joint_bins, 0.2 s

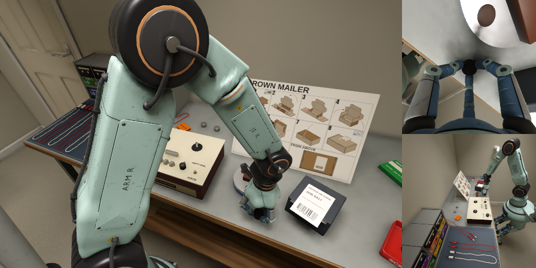R joints 43 16 129 15 29 20, 243 -249 842, 0 1 -100, 25 -97 -1, 27, tips 0 -21 147, 19 11 147, -19 11 147. Torso joints 210. Base. Camera -108 -242 1454, 69 31 -65, 33 -94 -8

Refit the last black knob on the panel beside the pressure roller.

128 128 128 128 128 128 18 128 134 124 119 123 122 136 122 122 128 128 128 128
